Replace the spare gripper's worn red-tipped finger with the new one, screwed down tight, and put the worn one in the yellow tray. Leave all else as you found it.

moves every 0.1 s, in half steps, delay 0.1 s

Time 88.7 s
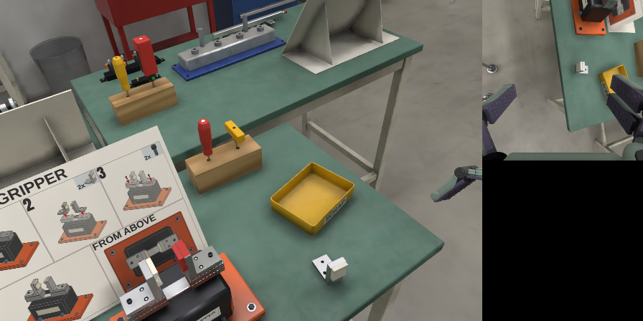C542 R568606323446584505461470587120e663616296

hold
R500494500
R500480500e500480500
R500464500e500464500
R500452500e500454500
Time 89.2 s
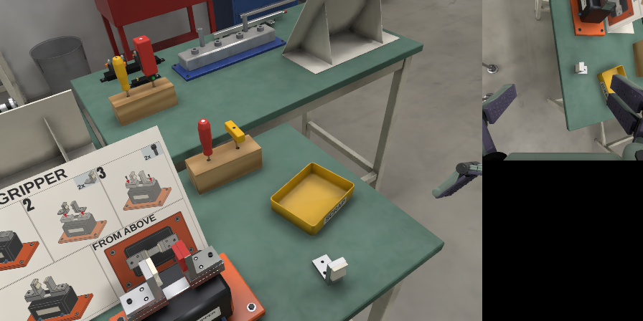C542 R568603323446584505461470587120e663614296

R500452500e498454501
R500456500e500456500
R500470500e503466498
R500484500
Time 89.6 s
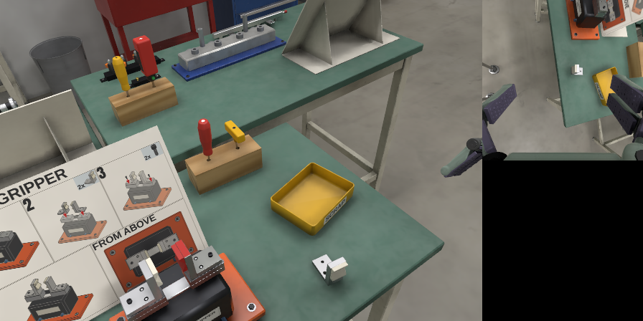C542 R568593323446584505461470587120e663604296

hold
hold
hold
hold
hold
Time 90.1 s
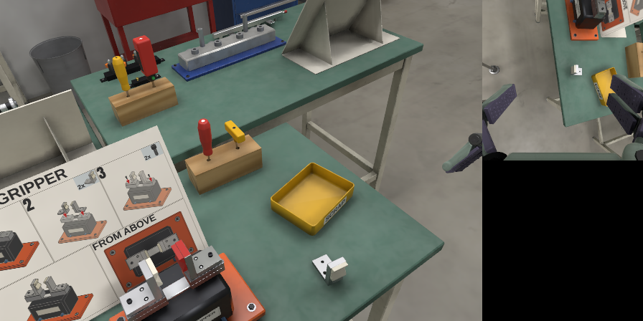C542 R568592323446584505461470587120e663602296

B505497504
B514492511
B525485520
B534480528
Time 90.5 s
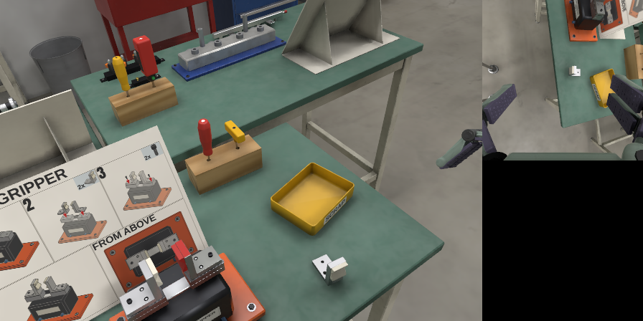C542 R566592326446584505460470586120e662602300

B543476535
B550472540
B555470544
B557469546
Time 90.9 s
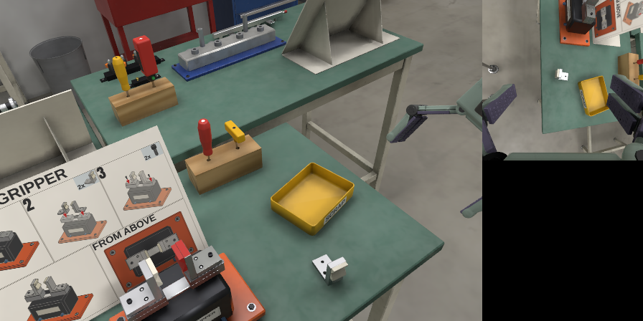C542 R555592343446584499451470581120e654602324

B557469545
B555469544
B550472540
B544476536
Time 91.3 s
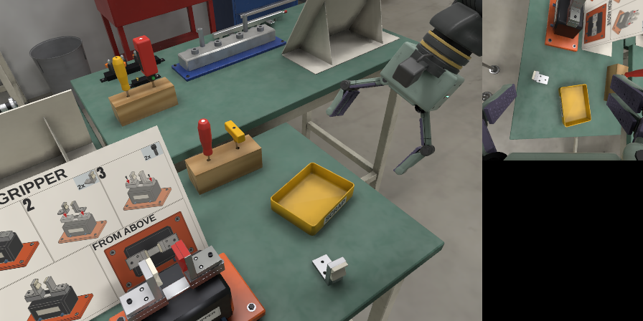C542 R538593362447584491440470574120e639602356

B536480530
B526485521
B515491513
hold
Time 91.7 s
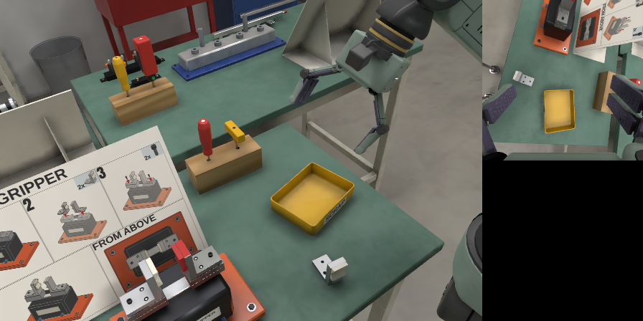C542 R527593372448584487434470569120e626602377

hold
hold
hold
hold
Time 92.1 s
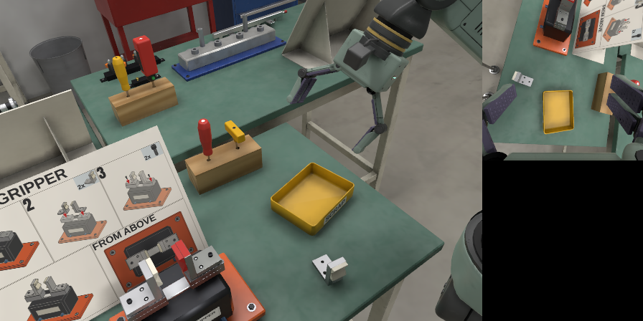C542 R527592371448584487434470569120e625602378

hold
R491502507503496500460
R479504519506490498460
R460506537513480494460
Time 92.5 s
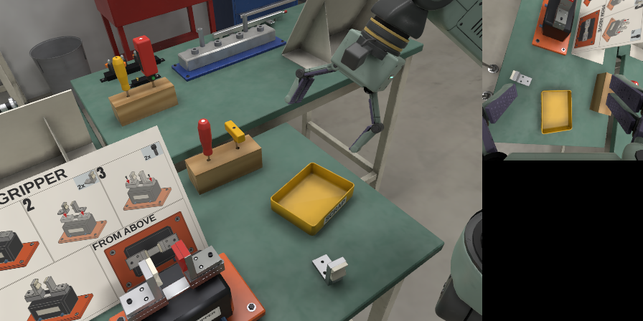C542 R525593373448584487433469567116e625602379

R443508550521468494460
R427512563529454492460e426462533
R419514572537440489500e419442526
R419514574539432487500e412438521
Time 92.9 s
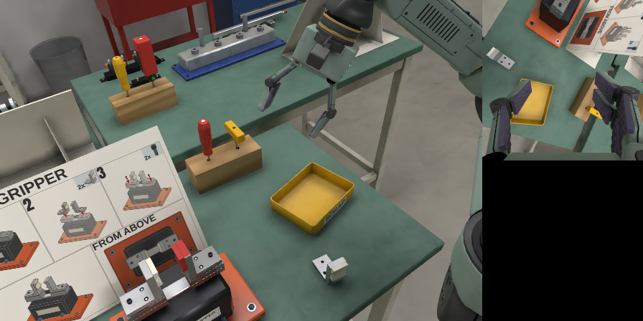C542 R512595384457589488416464540082e612598386

R420514573537426486500e401452522
R426512571534426486500e392470521
R425512569533422484500e392464511
R424514568528422483500e392460501
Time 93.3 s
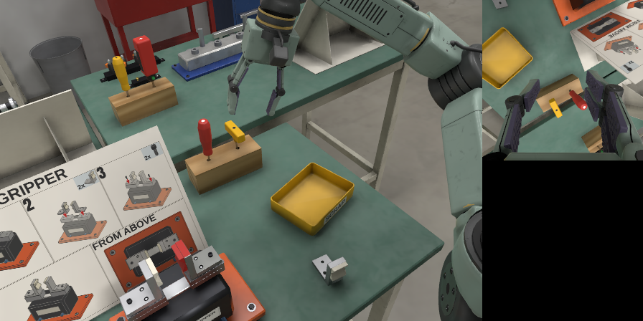C542 R496597400472596491406471481065e591588391

R425512567525422483500e388470497
R433516560520428484500e391486494
R438520557518434484500e395492489
R450522547513448487500
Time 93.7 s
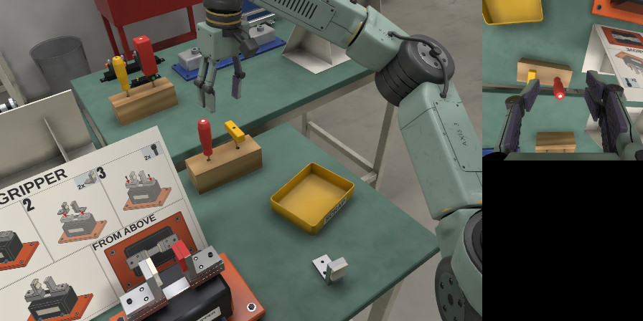C542 R481601413489599495429488431065e566582391

R458522538510458490500
R458530538507466492500
R455536540507468492500
R463536534505476493500
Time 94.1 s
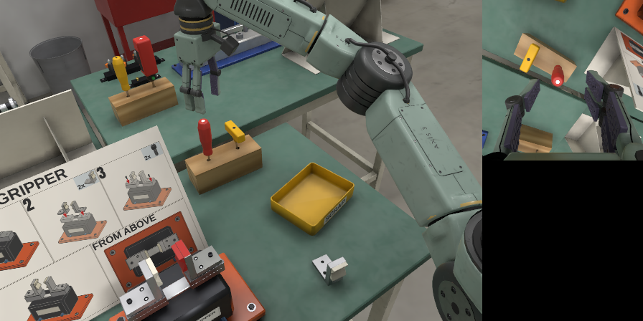C542 R471606422497600498452497412065e549583388

R476526521505484496500
R490512510
hold
R500500500500500500500
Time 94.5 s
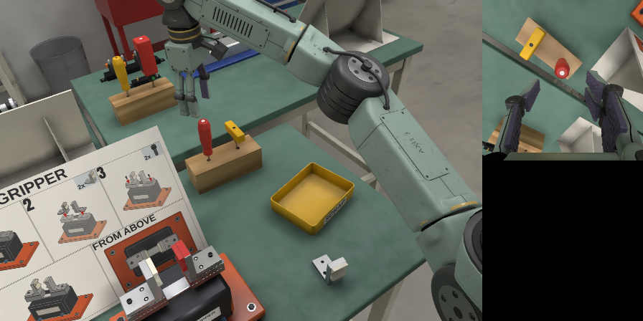C542 R467611426500600500461500408065e540585386

R500500500
hold
hold
R500508500501490502500
R503518500501478502500
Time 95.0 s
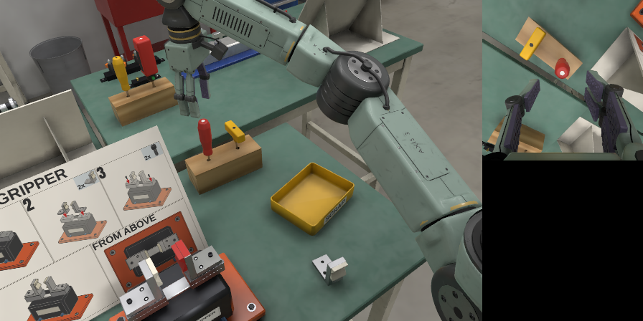C542 R467611426500600500462500408065e540585386

R504528502502462503500e527512515
R504534499502452503500
R504536499502462503500
R502534499501480502483
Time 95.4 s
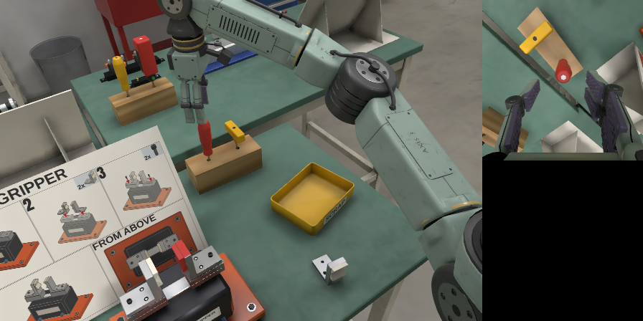C542 R468616426498600501486501401065e545588389

R501546502
R498560501
R498570501e520534512
R498570501e519530511
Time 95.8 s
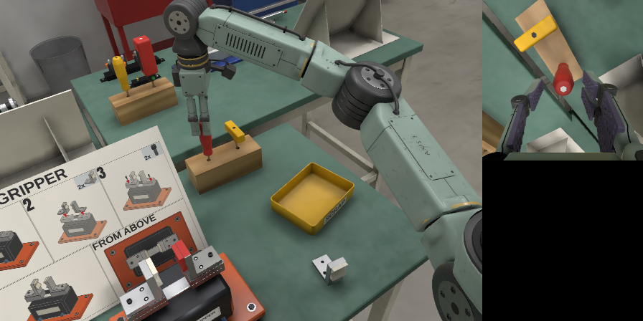C542 R468626426497600502495502400052e548594392

R498554501
R500538500500500500471
R500518500
hold
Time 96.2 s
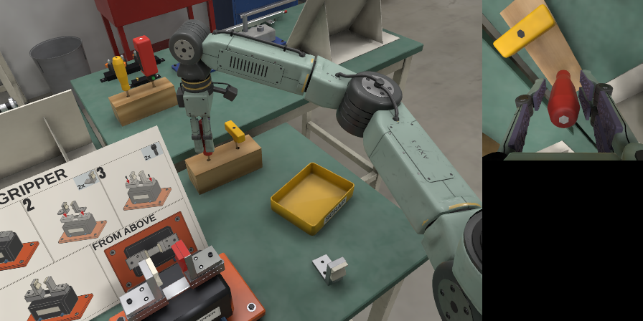C542 R467638426497600502495502400048e551599393

hold
hold
R500500500
hold
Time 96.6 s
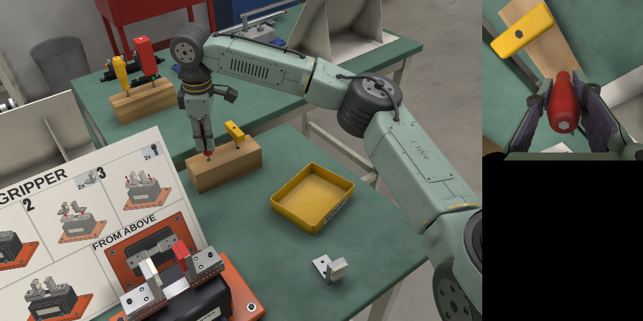C542 R467639426497600502495502400027e551600394

hold
R500500500500500500490
hold
hold
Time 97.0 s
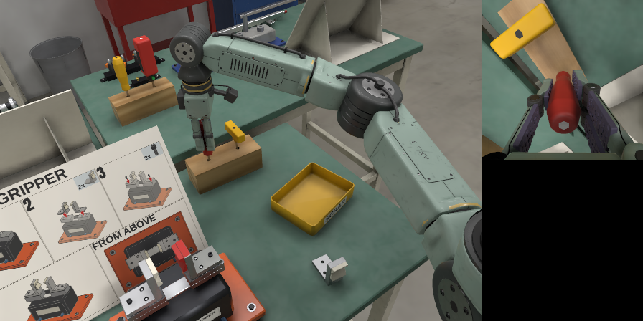C542 R467639426497600502495502400026e551600394

hold
hold
R500488500
R500472500
R502446499
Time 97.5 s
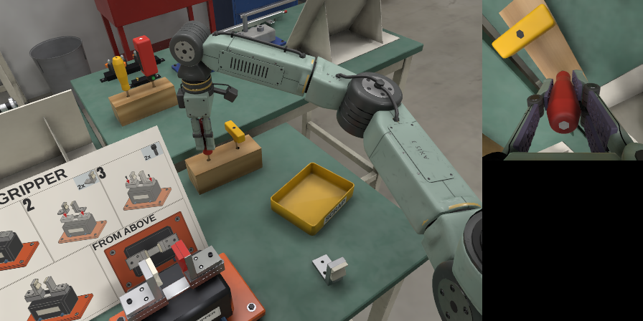C542 R467637426497600502495502400026e551599393

R502428499
R502430499
R500442497500502500500e487464487
R500452500500508500500
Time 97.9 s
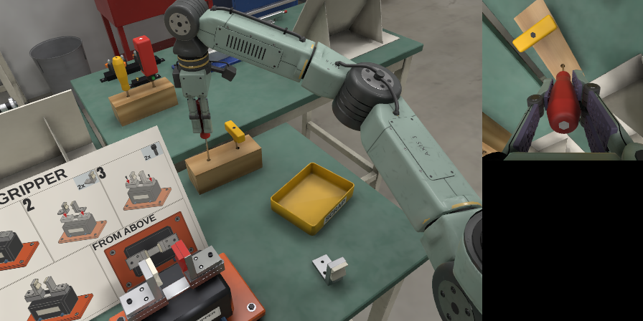C542 R468624425497600502495501400026e548593391

R498448501500516500500
R498432497500532500500
R497418487500548500500
R502416463498568501500e490452477
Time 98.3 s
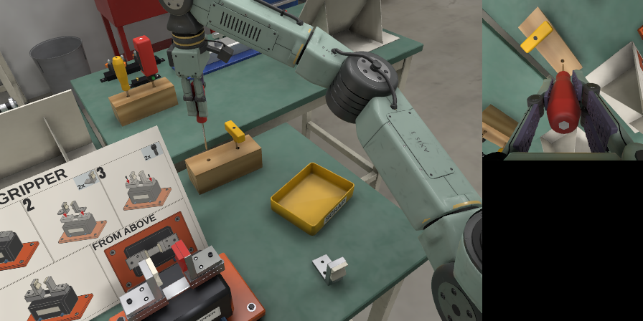C542 R467611425497600502477501403026e544586388

R507432438497582500500e513454484
R512458415497588500500e539466495
R515480396497592500500e550472502
R518494387496590501500e550478502
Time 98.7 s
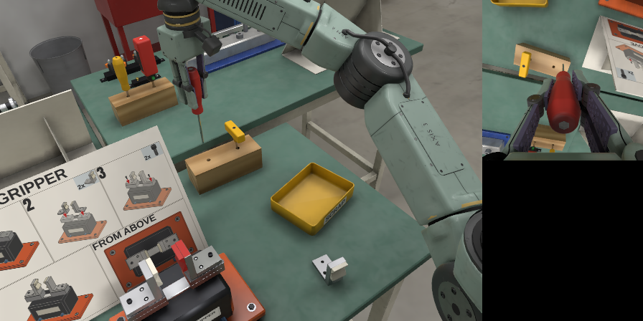C542 R469598410498600503426500433026e547577385

R518498384494592499500e544478498
R519500386494590499500e538474493
R519500386496588501500e533466487
R518502381496586501500e524474489
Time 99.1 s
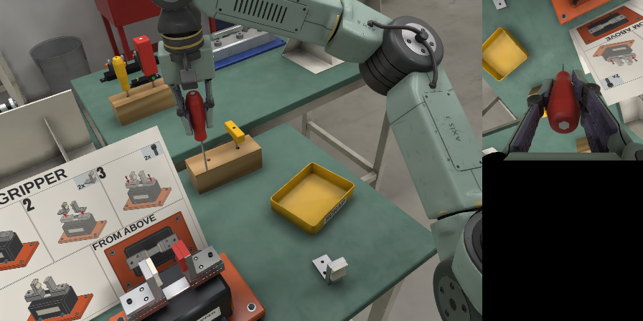C542 R473598386499600502400499494026e556571384

R516500385494580499500e508494497
R518502384496576498500e494504502
R518502387497568500500e490500497
R516500398497554500500
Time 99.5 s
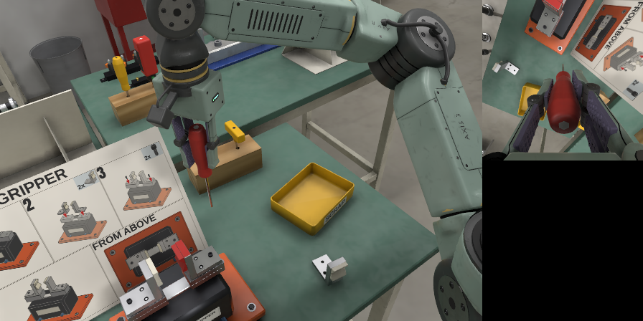C542 R477598361500600501413499550026e559568383

R514500415497540500500
R509500440497526500500
R504500463497514500500
R502500483
